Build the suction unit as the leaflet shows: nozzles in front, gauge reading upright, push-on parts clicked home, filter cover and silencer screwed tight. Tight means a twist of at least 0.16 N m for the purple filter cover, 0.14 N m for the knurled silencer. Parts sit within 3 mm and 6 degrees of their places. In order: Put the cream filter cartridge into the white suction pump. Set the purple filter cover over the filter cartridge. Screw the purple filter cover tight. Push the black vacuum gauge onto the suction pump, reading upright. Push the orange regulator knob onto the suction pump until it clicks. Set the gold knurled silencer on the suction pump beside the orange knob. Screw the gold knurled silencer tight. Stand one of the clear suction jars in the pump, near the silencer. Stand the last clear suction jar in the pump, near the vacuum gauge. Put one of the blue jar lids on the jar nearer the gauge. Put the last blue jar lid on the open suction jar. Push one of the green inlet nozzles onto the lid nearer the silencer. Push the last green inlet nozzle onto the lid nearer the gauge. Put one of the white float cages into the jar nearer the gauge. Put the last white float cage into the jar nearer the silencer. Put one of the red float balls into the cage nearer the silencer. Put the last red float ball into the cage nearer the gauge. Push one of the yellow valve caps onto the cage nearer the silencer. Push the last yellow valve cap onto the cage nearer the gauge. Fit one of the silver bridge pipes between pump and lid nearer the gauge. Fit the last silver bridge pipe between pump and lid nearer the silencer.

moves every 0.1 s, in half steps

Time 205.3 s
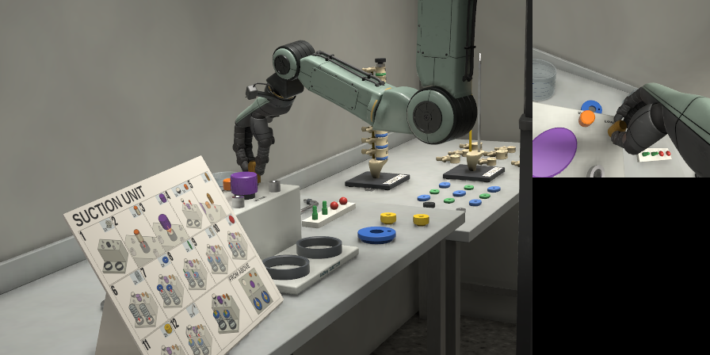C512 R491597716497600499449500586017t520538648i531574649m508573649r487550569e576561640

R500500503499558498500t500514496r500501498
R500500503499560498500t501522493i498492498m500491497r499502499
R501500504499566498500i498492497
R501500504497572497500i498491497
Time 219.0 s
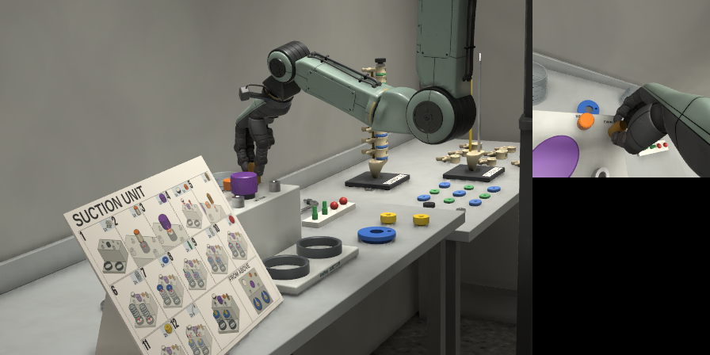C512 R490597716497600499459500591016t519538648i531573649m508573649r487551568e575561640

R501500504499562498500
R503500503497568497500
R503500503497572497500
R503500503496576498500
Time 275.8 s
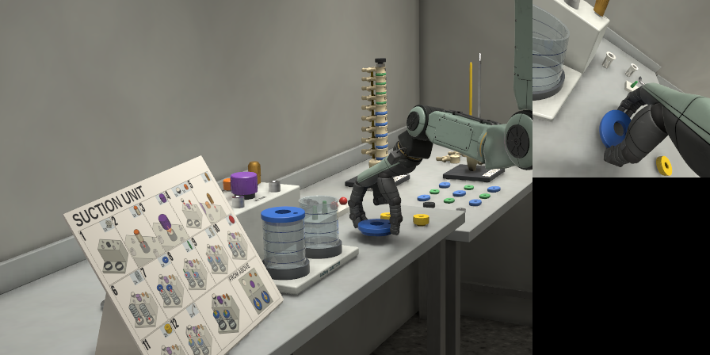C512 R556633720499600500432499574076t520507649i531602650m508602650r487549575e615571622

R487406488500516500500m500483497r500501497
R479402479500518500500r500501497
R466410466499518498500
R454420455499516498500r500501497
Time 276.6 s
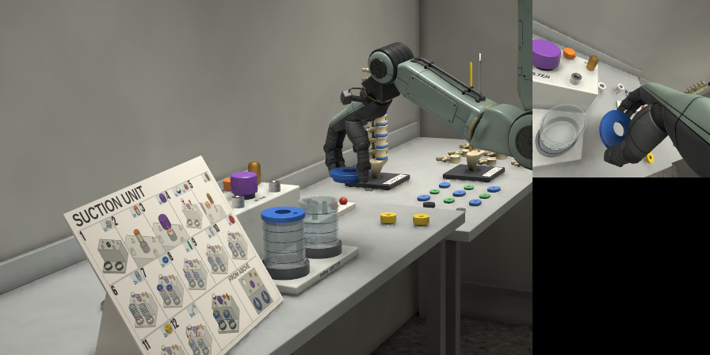C512 R540599704499600501453499588076t520507649i531602650m508602650r487551568e616571623

R433484434497514500500
R435498437497516500500
R443512446500516500500
R463526463500512500500
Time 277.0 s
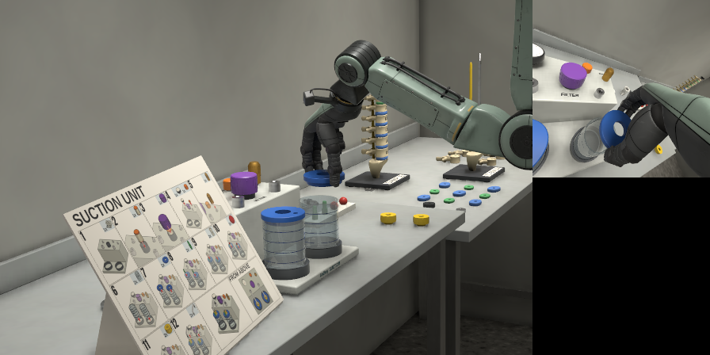C512 R525597689500600501466499594076t520507649i531602650m508602650r487551567e612571626

R483530483498508501500
R496520495
hold
R500500500
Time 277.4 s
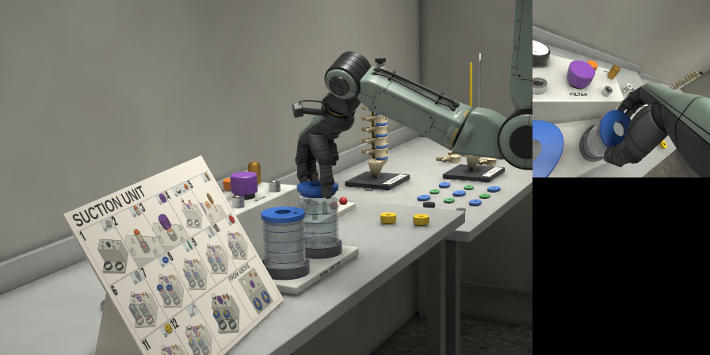C512 R522601687499600501470499595076t520507649i531602650m508602650r487551567e611571626

hold
hold
R500508503
R501516504
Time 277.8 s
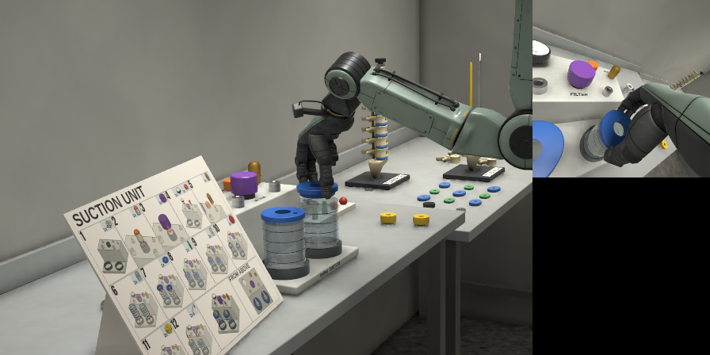C512 R522602687499600501470499595076t520507649i531602650m508602650r487551567e611571626

R501518502
R500512500
R500510500
R500510500
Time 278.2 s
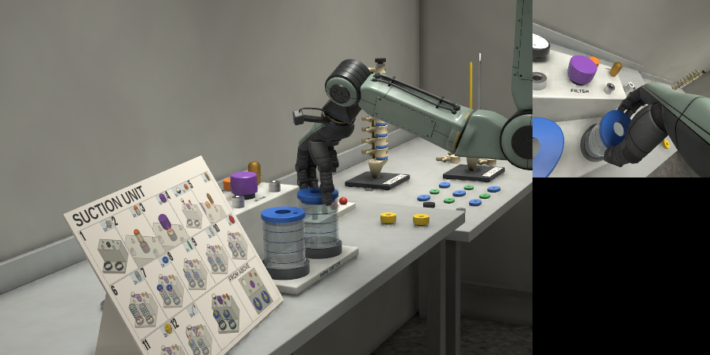C512 R522605687499600501470499595076t520507649i531602650m508602650r487551567e612571626

R500510500
R500516500
R500520500
R500524500499500498500
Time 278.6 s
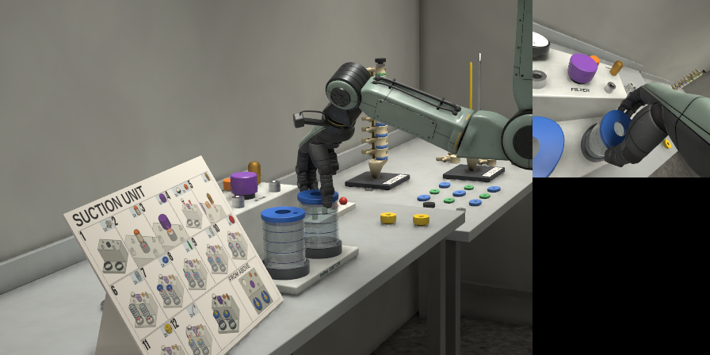C512 R522607687499600501470499595076t519507649i531602650m508602650r487551567e612571626

R500524500
R502522499
R500518500
R500512500
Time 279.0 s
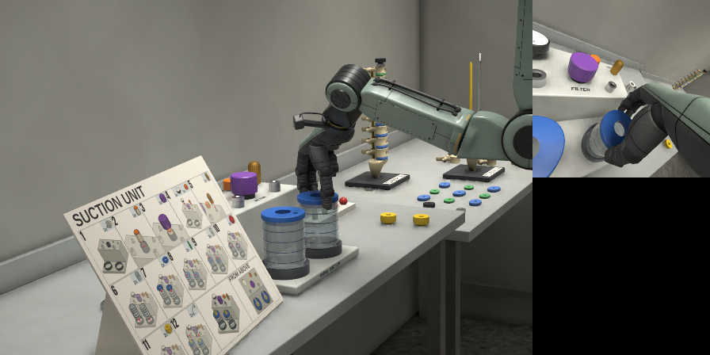C512 R522607687499600501470499595076t519506649i531602650m508602649r487551567e612571626

R500508500
R500504500
hold
R498504501
hold
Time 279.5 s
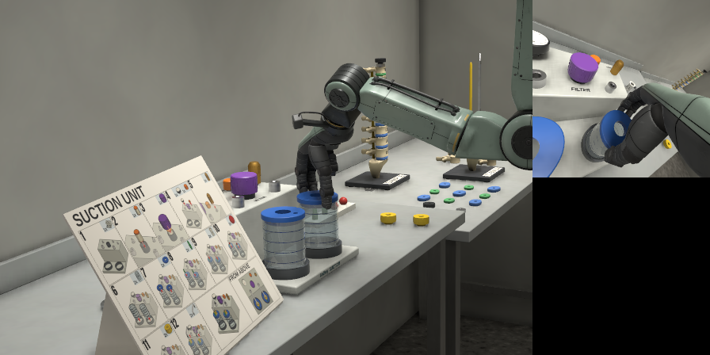C512 R522607687499600501470499595076t519506649i531602650m508602649r487551567e612571626

R500504500
Rt502525498i499488499m500488498
Rt500509500i500496500m500496500
R500502500t500499500i500501500m500501500
R500500500
Ri500501500m500501500
R500498500t500500501i500501500
Rt500499500i500503500m500502500
R500496500t500498500m500502500
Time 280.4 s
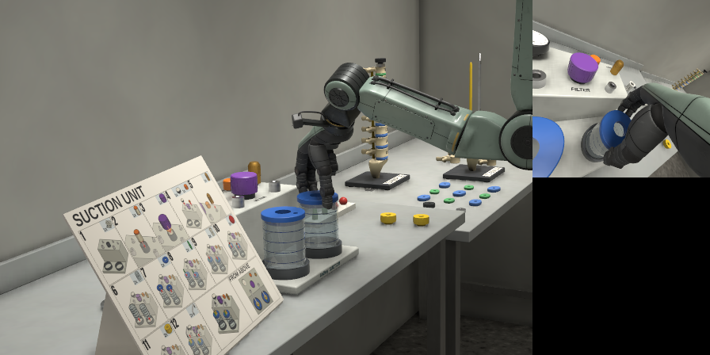C512 R522607687500600500470500595082t519503649i531604650m508604650r487551567e612571626

R500494500t500499500i500501500
R500486500i500502500m500503500r500499504
R500476500t501501500i500502500m500503500r500498506
R500472500t501502500i500502500r500499506
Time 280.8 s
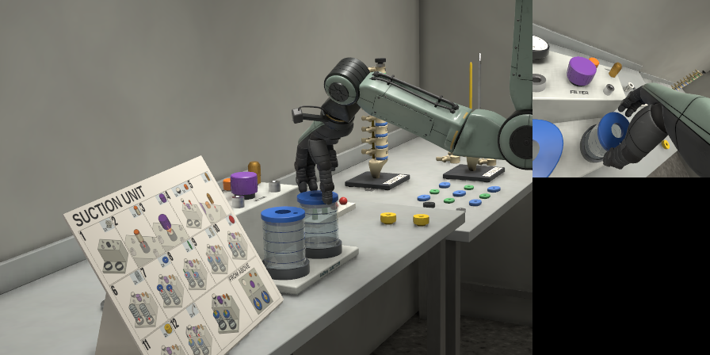C512 R522604687500600500470499595086t519502649i531607650m508607650r487550570e611571626

R500474500r500499507
R500484500r500499506
R500494500r500499505
hold
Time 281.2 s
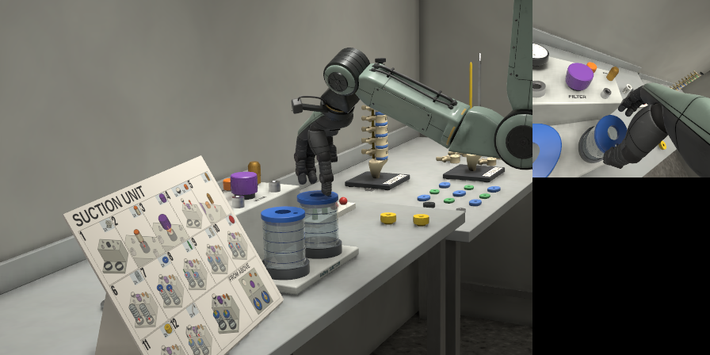C512 R522600687500600500470500595085t519504649i531608650m508608650r487549578e610571627

hold
Ri500501500
Rt500498500i498503500m500494499
Rt500493500i495509500m499474490
Rt500488499i492513499m499450464
Rt500487498i492513498m500455448
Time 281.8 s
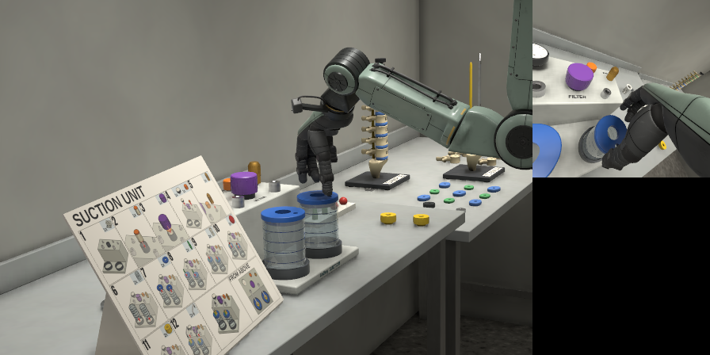C512 R522600687500600500470500595082t519497649i526618650m506577636r487549579e610571627

Rt500490498i494507498
Rm501494480
Rt500498500m501498492
Rm500500494
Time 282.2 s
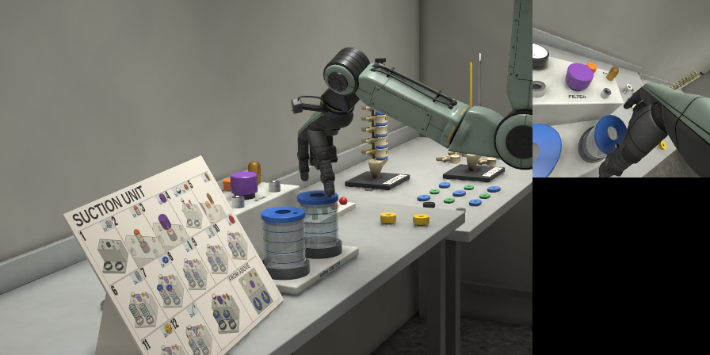C512 R522600687500600500470500595083t519487647i520624648m508552594r487549579e610571627

Rm500500496
hold
hold
hold
R502486511t500502501i499490502
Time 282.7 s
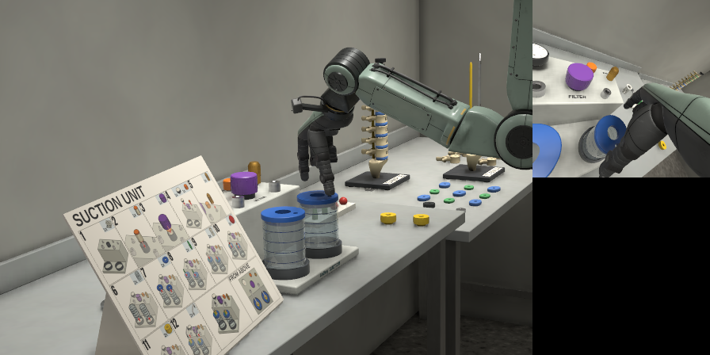C512 R522600687500600500470500595082t519487648i520625648m508553590r487549579e610571627

R503476529t500506501i499487502
R506480556t500509501i500486501
R508492583t500511501i500489500
R511506599500502500500t500509500i500490500
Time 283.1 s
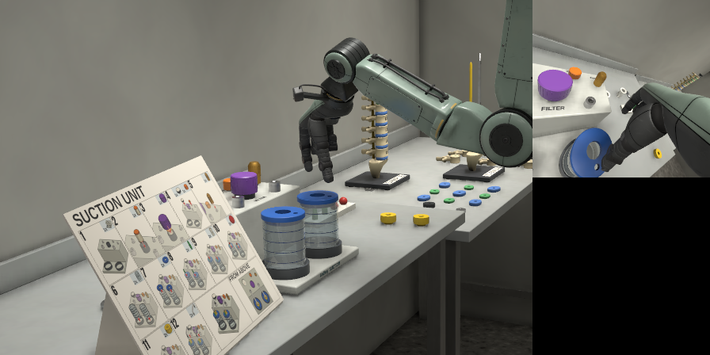C512 R523596702500600500470500595062t519499651i519606650m508552590r487549579e605570630

R512514603t500506499i500490500
R511518602t500504498i500489500
R512522600t500507500i500489500
R512524600t500509500i500489500
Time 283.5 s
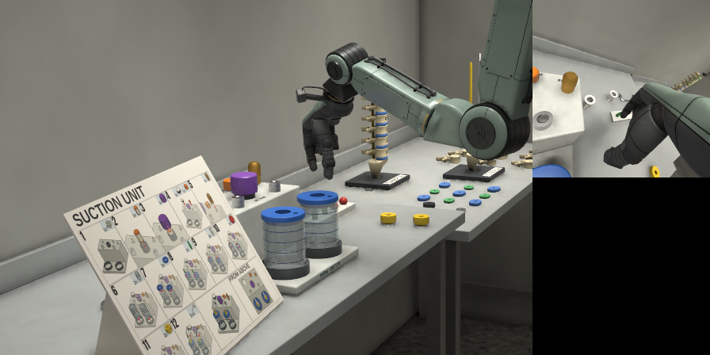C512 R526600722500600499470501595050t520505649i519594650m508552590r487549579e599569639

R511526602t500510500i500489500
R509528600t500511500i501489500
R511530599t500511500i501490500
R512536597t500511500i500495500
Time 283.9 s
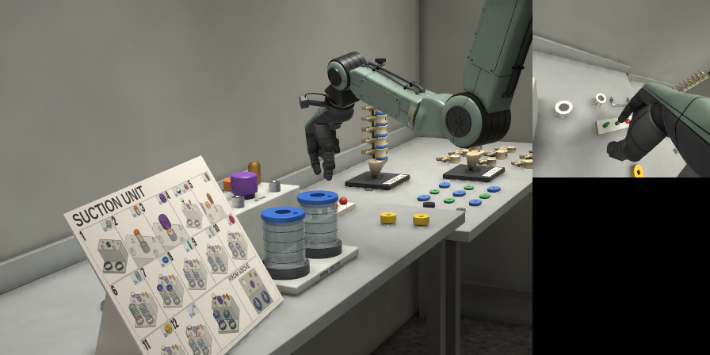C512 R528607747500600499470501595028t519520649i520580650m508552589r487549579e594565651

R510540594t500511500i500497500
R508550586t500511500
R507556573t500503500
R505552549t501511497i502486496m500500498r500500499
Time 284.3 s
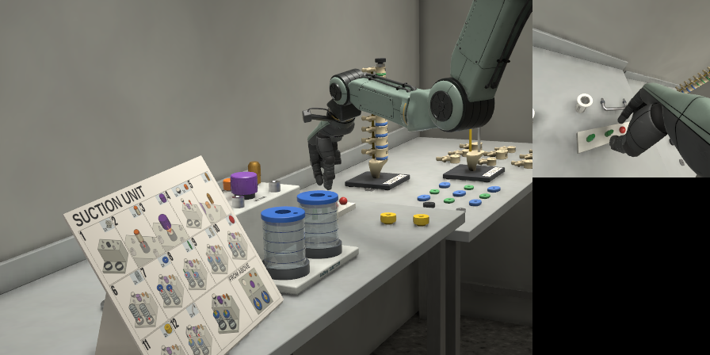C512 R530617763500600499470501595017t519530649i520579650m508552589r487549579e589560664

R501542523t500501500i500499500m500500501r500500501
R500526506t500503501m500500501
Rt500502500i500501500m500500501r500500501
Rt502520494i503482494m500500497r500500497
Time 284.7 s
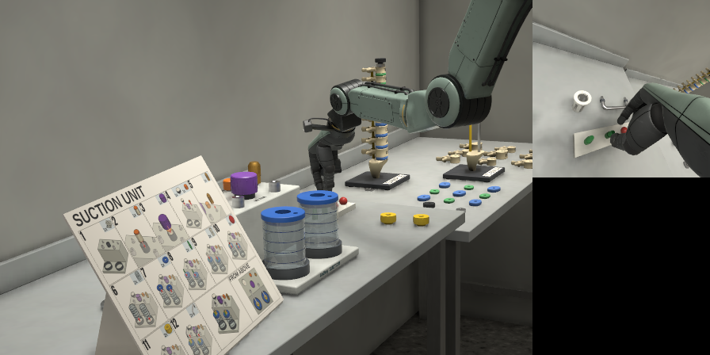C512 R530623767500600500470500596008t520536648i521573649m508552590r487549580e589559666

Rt500501500i500502501m500500499r500499500
R500500500m500500501r500500501
Ri498512503
R502506499499502498500
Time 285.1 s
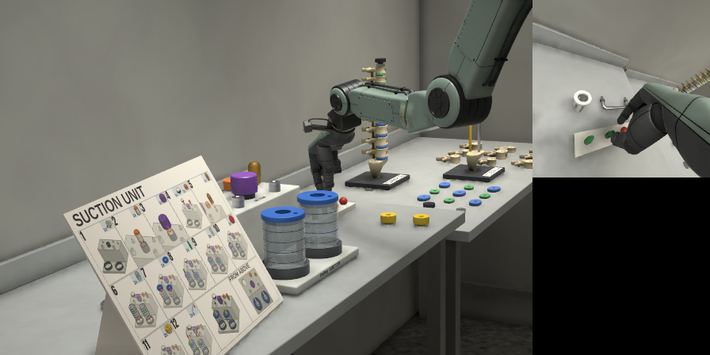C512 R530623767500600500471500596010t520536649i521577650m508552590r487548580e589559666

R502516499
R500526500
R500536500
R502538499
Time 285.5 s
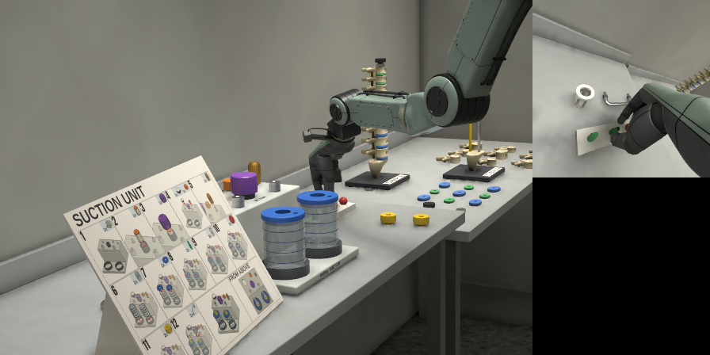C512 R530629766500600499471501596011t520535649i521577650m508552590r487549580e588558667

R500528497
R499516498
R500506500
hold
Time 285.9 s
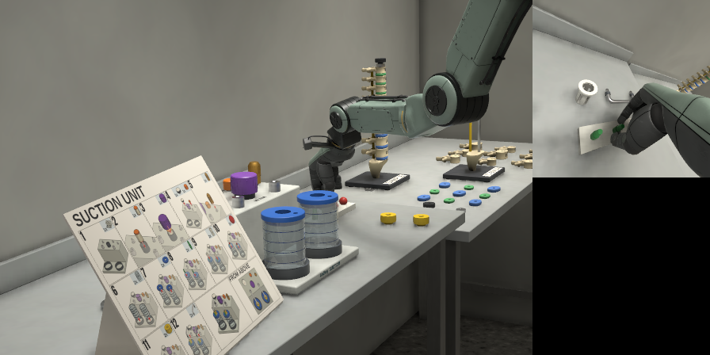C512 R530632766500600500471500596011t520535649i521577650m508552590r487549580e588558667

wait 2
Rt500504500i500497500
Rt499506500i500496500
Ri500496500
Rt500505500i501496500
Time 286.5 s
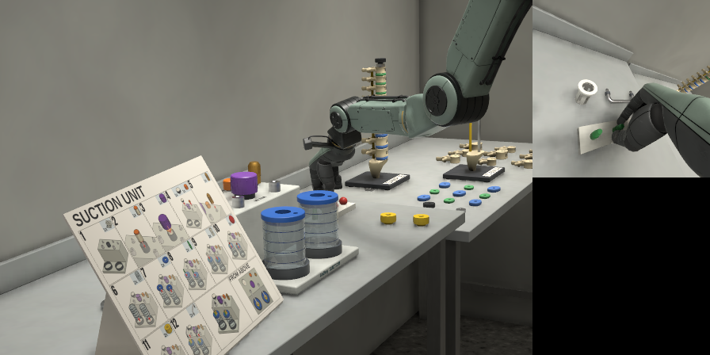C512 R530632766500600500471500596004t519540649i521574650m508552590r487549580e588558667

Rt500504500i500496500
Rt500504500i500496500
Rt500502499i500498499
Rt501507497i501493497m500500497r500500497
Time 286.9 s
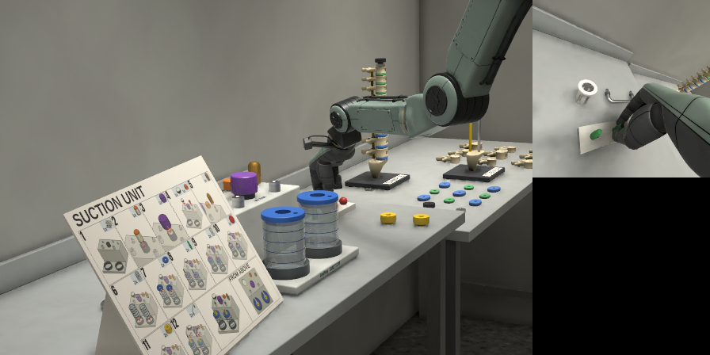C512 R530632766500600500471500596000t519542649i521571650m508552590r487549580e588558667

Rt502513495i502488495m500499496r500500496
Rt502515495i502486495
R500488500i502487496m500500496r500500496
R500470497m500500496
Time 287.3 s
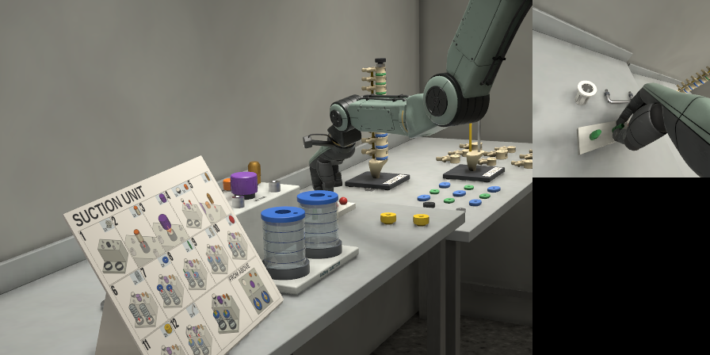C512 R530632766500600500471500596000t519544648i522570649m508552586r487549576e588558667

R498454483m500500496r500500497
R497442460501502502500m500500496r500501497
R497438442
R497440423m500500496r500501497
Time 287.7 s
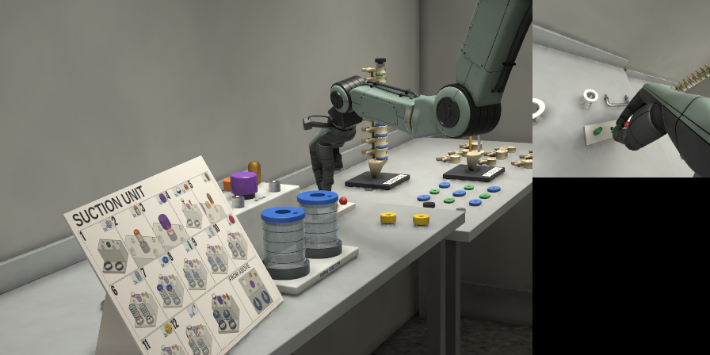C512 R530618757499600501472499596000t519544648i522569650m508552580r487550571e591562659

R496444412
R496450406500502500500m500501497r500501497
R496454406
R495456405499502498500
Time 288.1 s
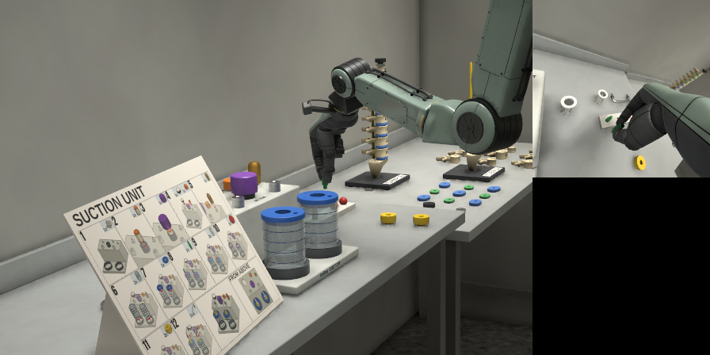C512 R530608739499600502473498596000t519544648i522569650m508553577r487551568e597567645

R496458403m500501499r500501499
R496458403499500498500
R495458402500500500500
R495460402
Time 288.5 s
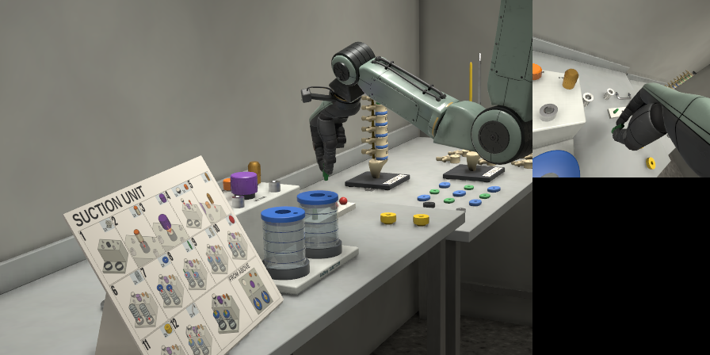C512 R529597714499600503474497597000t519544648i522569650m508554576r487552567e603570634

R495464402499502498500
R494468400
R495476402
R496488406500500500500
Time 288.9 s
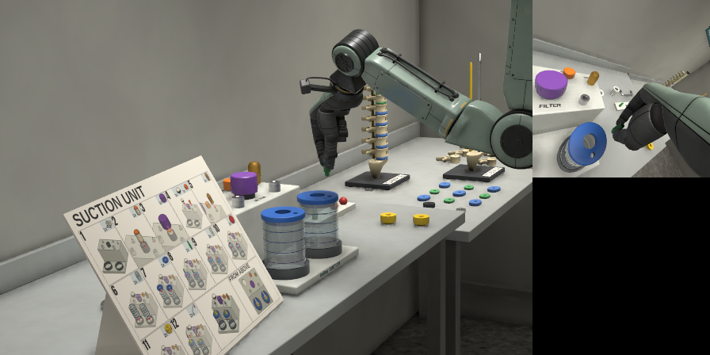C512 R528591693499600504475496597000t519544648i522569650m508554576r487552567e609571628

R496504422
R498522449
R496530474
R498520491
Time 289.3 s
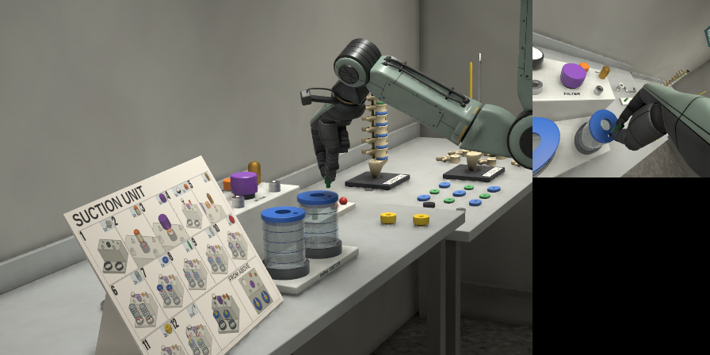C512 R528595683499600504475496597000t519544648i522569650m508554576r487552567e614571625

hold
hold
R503508500500502500500
R504518499
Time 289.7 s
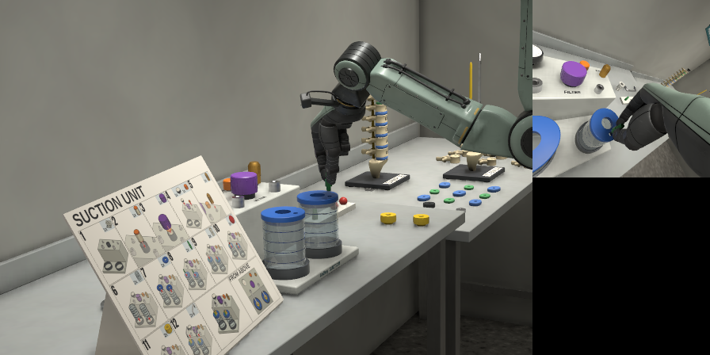C512 R528596683499600504476496597000t519544648i522569650m508554576r487552567e615571625

R503518500501500502500
R501514502
R502510499
R500508500
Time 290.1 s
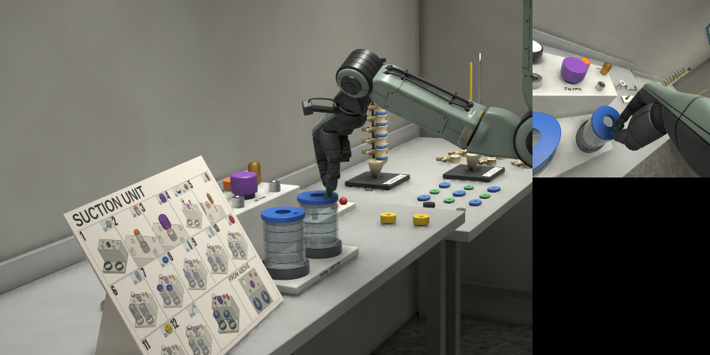C512 R528599683499600504476495597000t519544648i522569650m508554576r487552567e617571624

R500506500
hold
hold
R500510500
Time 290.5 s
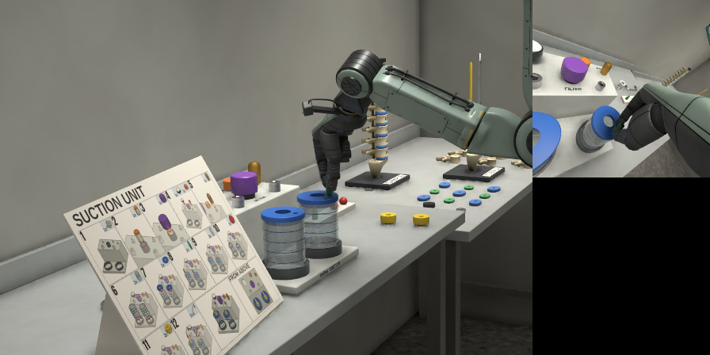C512 R528599683498600505476495597000t519544648i522569650m508554576r487552567e617571624

R500518500
R502524499
R502530499
R502534499t504512496
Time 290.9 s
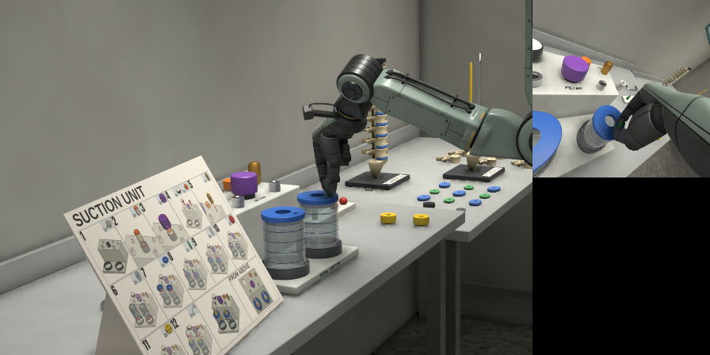C512 R528601683498600505476494597000t518545647i521571650m508554576r487552567e618571624

R502538499t503512496
R500530500
hold
R501522502
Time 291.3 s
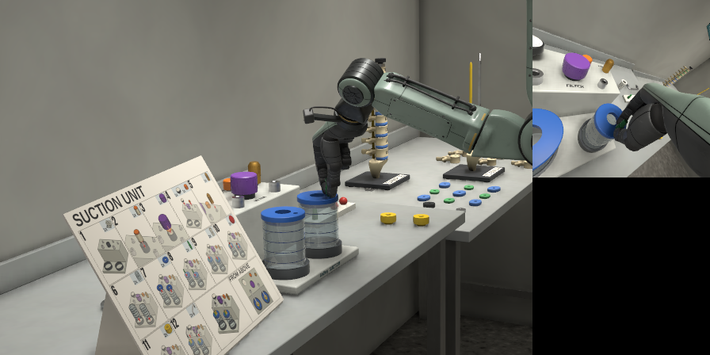C512 R528603683497600505476495597000t518546647i521572650m508554576r487552567e618571623

R500516500
R500508500
R500504500
R500502500
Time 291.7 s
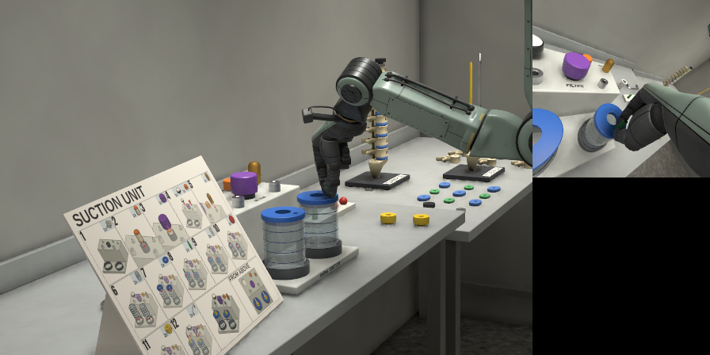C512 R528603683499600504476495597000t519545647i521572650m508554576r487552567e618571624

hold
hold
R500508500
R503512500
R503520500
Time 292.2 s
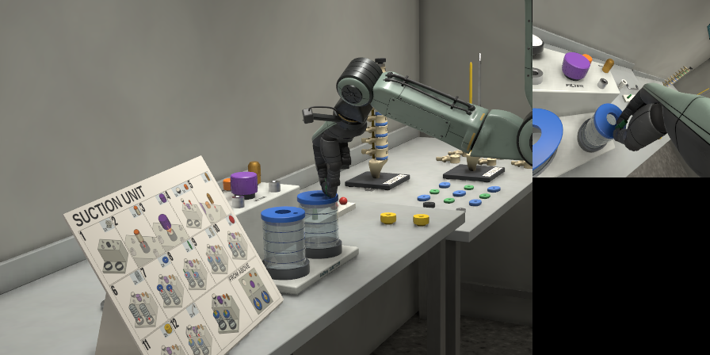C512 R528603683498600505476495597000t519545647i521572650m508554576r487552567e618571623

R500528500
R500536500
R501542502
R501546502
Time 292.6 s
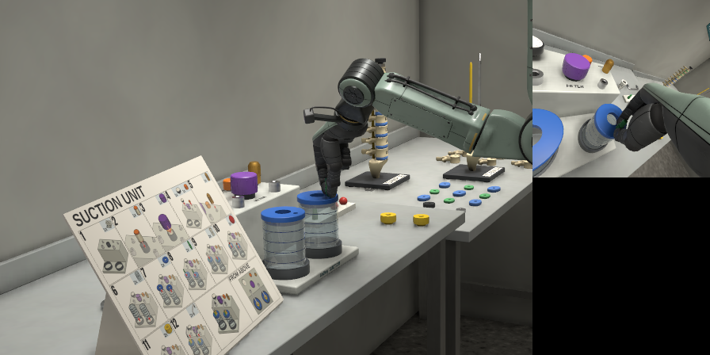C512 R528603683497600505476494597000t518546647i521572650m508554576r487552567e618570623

R501550502
hold
R501548502
R501536502
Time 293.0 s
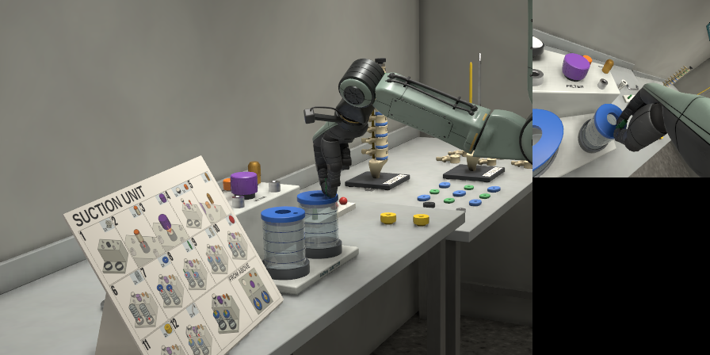C512 R528603683496600505476494597000t518546647i521572650m508554576r487552567e618571623

R501522502
R500512500
R500504500
R502502499
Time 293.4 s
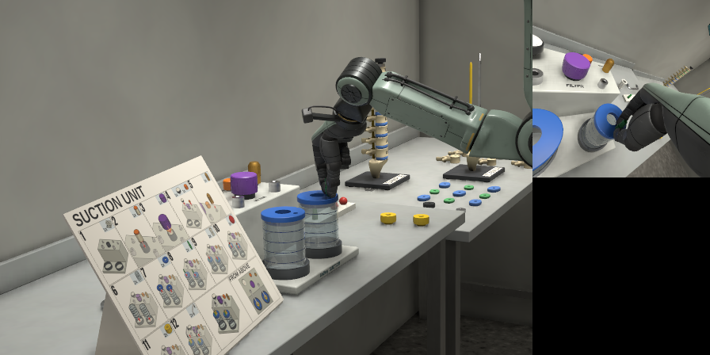C512 R528603683499600504476496597000t518545647i521572650m508554576r487552567e618571624

hold
hold
hold
R500502500t501506499i501492498
Rt500500499i500499500
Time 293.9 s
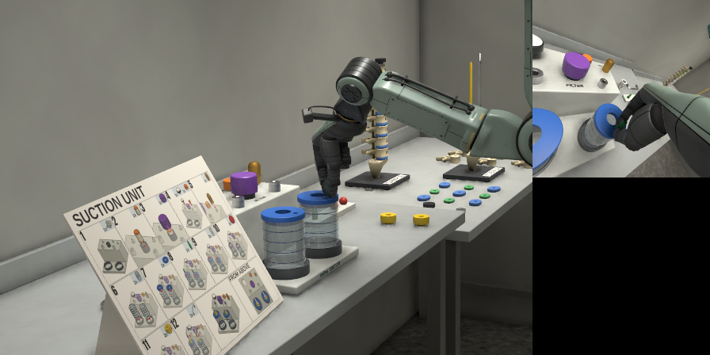C512 R528602683499600504476495597000t518544648i521572650m508554576r487552567e618571624

R500500500t500499500i500501500
hold
R498498501t500499500i500501500
hold
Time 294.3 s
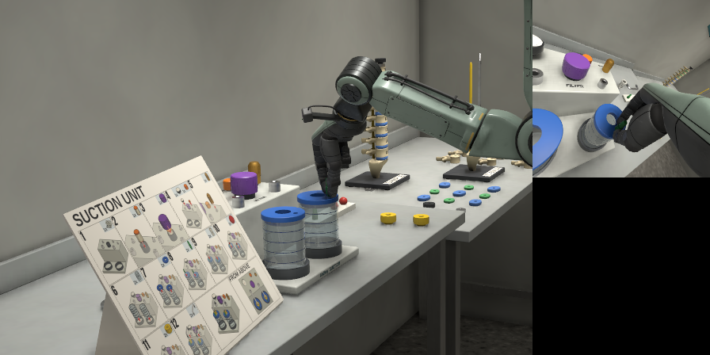C512 R528602683499600504476496597003t518542647i521574650m508554576r487552567e618571624

R500496500t500495500i499505499m500500501r500500501
R500492500t501493501m500501504r500498505
R500476500t501493501i499504500m500499508r500497508
R502458499m500496507r500497508
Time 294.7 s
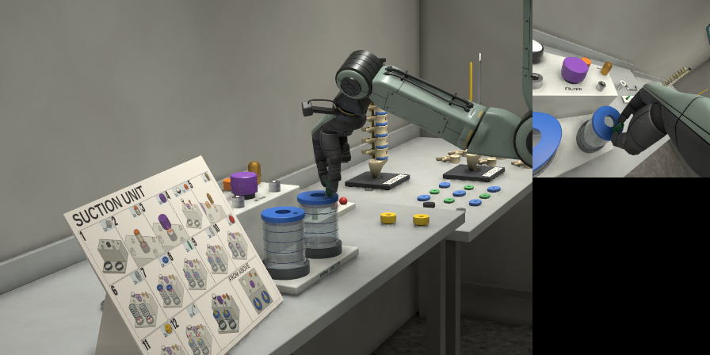C512 R528598683499600504476495597012t519535648i520579650m508553582r487549574e617571624

R500448500494500500500m500499507r500499506
R500450503490500498500m500500506r500500504
R500470503
hold
